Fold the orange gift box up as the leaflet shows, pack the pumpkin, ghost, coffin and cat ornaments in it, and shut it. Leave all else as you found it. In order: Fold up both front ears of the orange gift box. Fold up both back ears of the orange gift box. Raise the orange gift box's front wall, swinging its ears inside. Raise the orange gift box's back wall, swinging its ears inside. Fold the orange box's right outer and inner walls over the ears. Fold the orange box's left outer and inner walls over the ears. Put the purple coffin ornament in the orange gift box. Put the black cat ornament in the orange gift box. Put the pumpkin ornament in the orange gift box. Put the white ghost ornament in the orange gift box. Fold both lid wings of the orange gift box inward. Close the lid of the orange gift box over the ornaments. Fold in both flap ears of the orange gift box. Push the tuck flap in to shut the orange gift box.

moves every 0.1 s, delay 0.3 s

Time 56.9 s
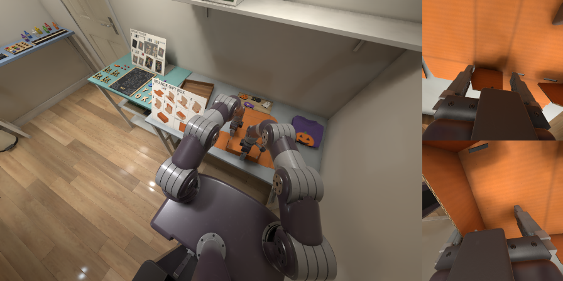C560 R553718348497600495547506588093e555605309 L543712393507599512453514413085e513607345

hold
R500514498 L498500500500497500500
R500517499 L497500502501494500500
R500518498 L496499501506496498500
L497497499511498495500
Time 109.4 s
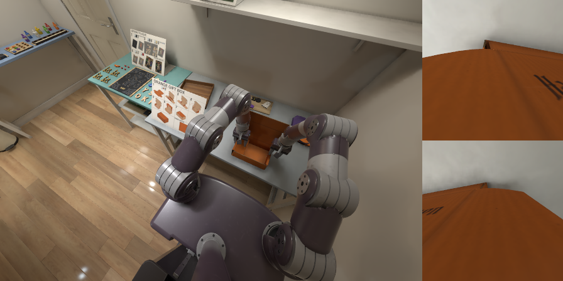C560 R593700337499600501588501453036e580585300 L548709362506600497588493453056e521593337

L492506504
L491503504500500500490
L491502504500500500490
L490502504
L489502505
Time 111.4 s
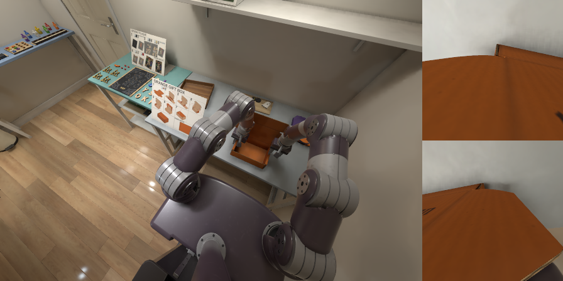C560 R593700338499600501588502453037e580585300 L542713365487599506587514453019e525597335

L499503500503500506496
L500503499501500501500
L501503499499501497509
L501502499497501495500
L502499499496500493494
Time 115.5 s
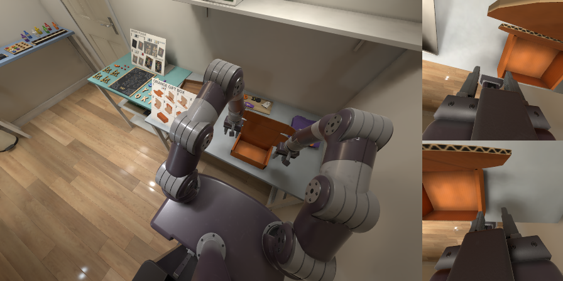C560 R593688324498600508596504473041e581569288 L527676361501600504593500463065e503559326

R501493469506483501500e507492475 L468457484503490500510e473470466
R501494469506483501500 L468458484503489500500e473472463
R501494470505483501504 L469458485502489500510e473476461
R501495471505483501500 L469458485502490500500
R502495472505483501500 L471461486502490501500
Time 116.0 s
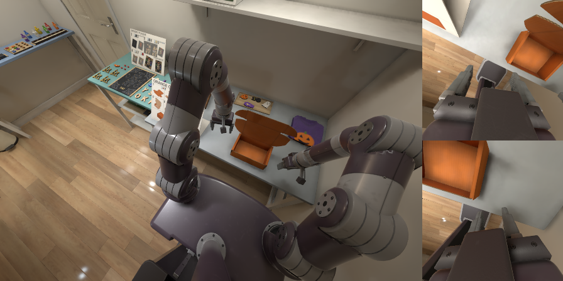C560 R594685308492598518600507504041e585564274 L510654354502599510598500481084e487542307

R501494471505483501500 L482476491
R501494473505485501500 L493491496500498501500
R501497483503490501500
hold
hold
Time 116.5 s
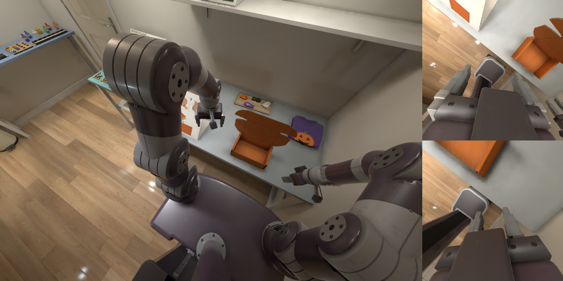C560 R596682294484596525594507535045e586563260 L498637348501599514600500496094e477536292

hold
hold
hold
R499499498 L499499499
L499499499
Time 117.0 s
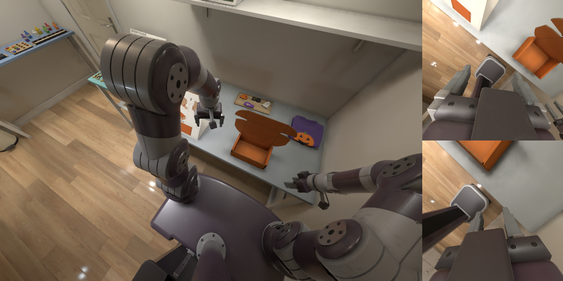C560 R596681291482595525591507540045e586563258 L498637348500599514600500496094e477536291

L499499499
R500499499 L499499499
hold
hold
B501501498
B503506490
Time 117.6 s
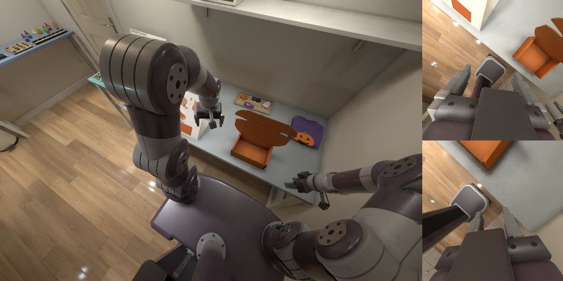C560 R596681290482595525591507540045e586563258 L497637348500599514600500496094e477536291

B505512480
B509518470
B512523460
B515529450
B518533442
B520537436
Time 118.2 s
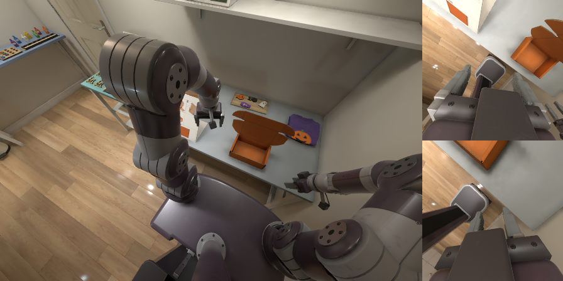C560 R596681291482595525591507540045e585563259 L497636348500599514600500496094e476536294

B522540430
B524544424
B525545421
B526546419
B526546419
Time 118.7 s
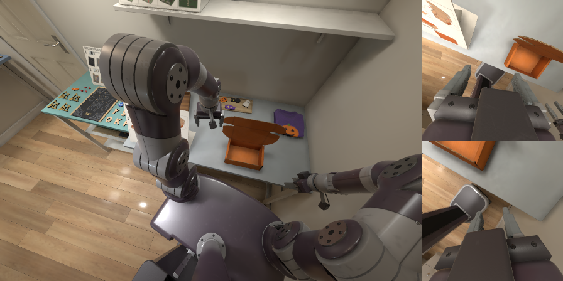C560 R596681291482595525591507540045e585563259 L497636348500599514600500496094e477536295

B525546420
B524544422
R500500499 B523542427
B522539432
B520536438
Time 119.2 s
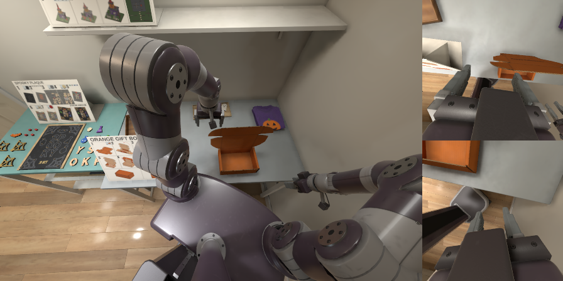C560 R596681290482595525591507540045e585563258 L498637348500599514600500496094e477536294

B517531445
B513526454
B510521464
B508516474
B505509485
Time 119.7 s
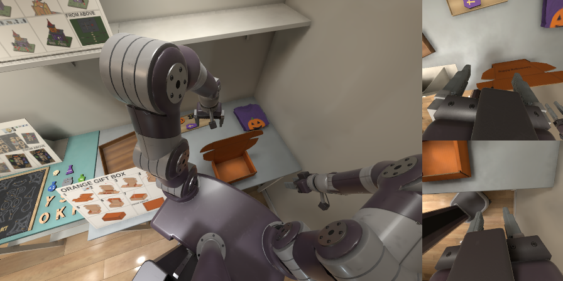C560 R596681290482595525591507540045e586563257 L498637348500599513600500496094e477536292

hold
hold
hold
hold
hold
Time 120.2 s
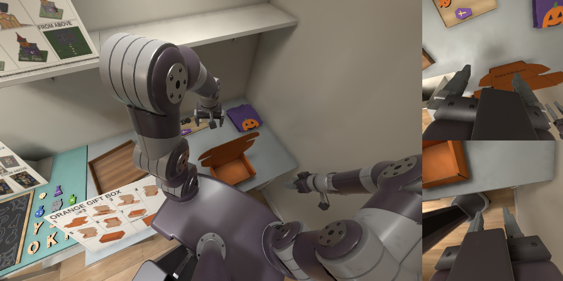C560 R596681290482595525591507540045e586563257 L498637348500599513600500496094e477536290

L488516512500497500500
L477532523500494500500
L472539527500492500500
L471539527500492500500
L472538527500493500500
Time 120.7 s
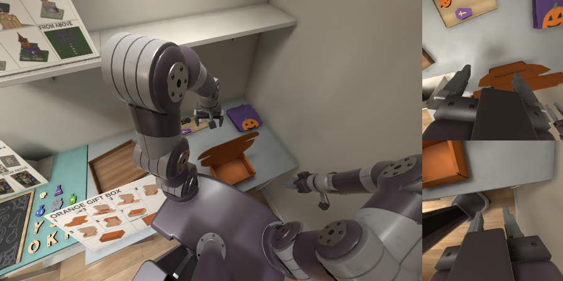C560 R596681290482595525591507540045e586563258 L494641352500599513600500499094e478538299

L472537527501493500500
L472538526501492500500
L472538526501492501500
L472538527501493501500
L472538527501493500500
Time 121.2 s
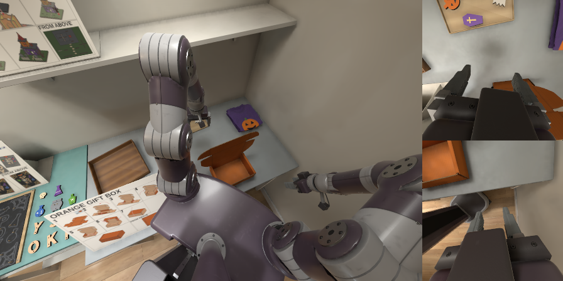C560 R596681290482595525591507540045e586563258 L480662366499599512599500512094e476549323

L471538526501492500500
L471538527501492501500
L473539526501493501500
L475540525501494501500
L478543522
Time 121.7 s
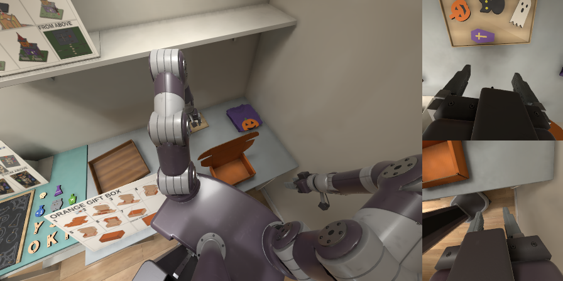C560 R596681290482595525591507540045e586563258 L466683381498599511597500526094e468568342

L481542517502498500500
L488527509
L496509503
L500499500501500501500
hold
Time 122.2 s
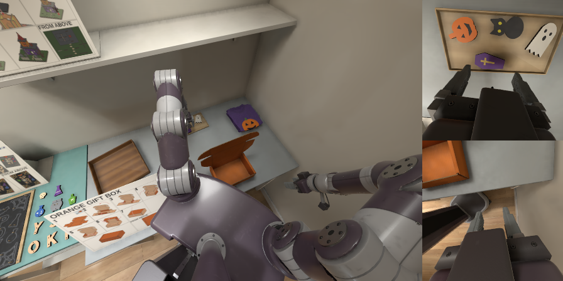C560 R596681290482595525591507540045e586563257 L454705393497599510594500533094e461589352

hold
hold
hold
hold
L501499500
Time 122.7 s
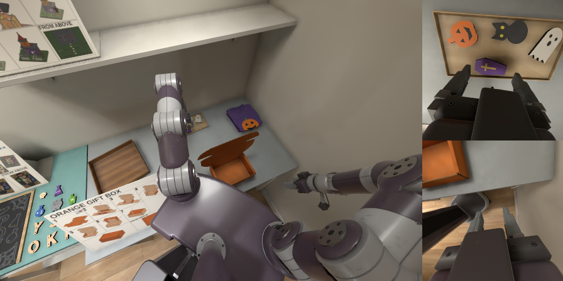C560 R596681290482595525591507540045e586563258 L454706393496599511594500533094e461589352

hold
L500499499
hold
hold
L498509498
L496519498
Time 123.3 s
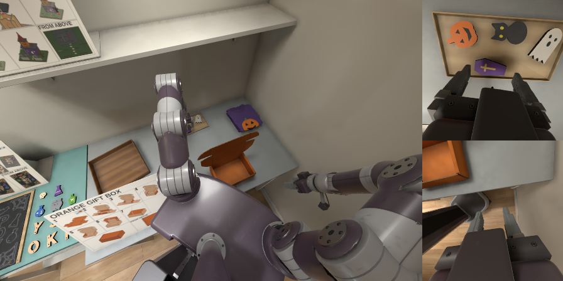C560 R596681290482595525591507540045e586563258 L454706394496599511594500533094e461589352

L497521498
L499516499
L500512498
L500508498
L500504498
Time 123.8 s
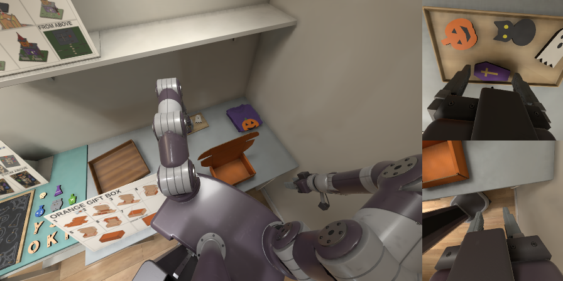C560 R596681290482595525591507540045e586563257 L453714393496599511594500533094e460596354

hold
hold
L500499499500500500468
hold
hold
hold
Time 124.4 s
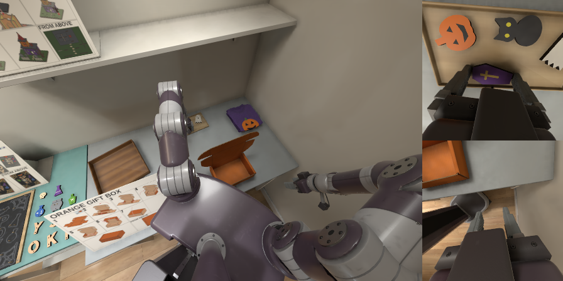C560 R596681290482595525591507540045e586563258 L453717393496599511594500533094e460598354

L501487498
L503464496
L508449490
L514448482
L520452476499499500500
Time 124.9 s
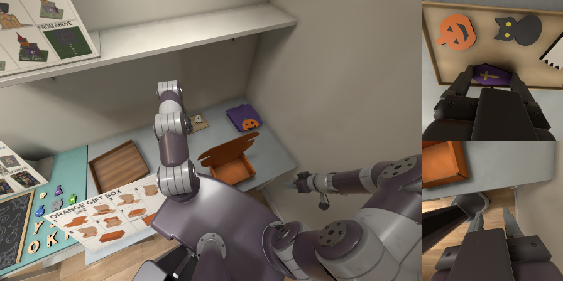C560 R596681290482595525591507540045e586563257 L453713393496599512594500533083e461592353

L524455472
L525457471499499500500
L525458470
L526458470499499499500
L526457470499499499500
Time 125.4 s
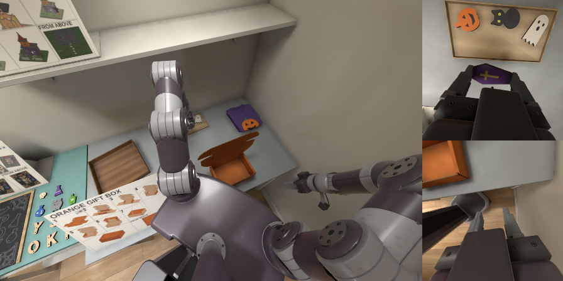C560 R596681290482595525591507540045e586563258 L462687382495599512594500534083e468567341

L526457470499499500500
L526458470499499500500
L525458470
L525458470498499499500
L526458471498498499500
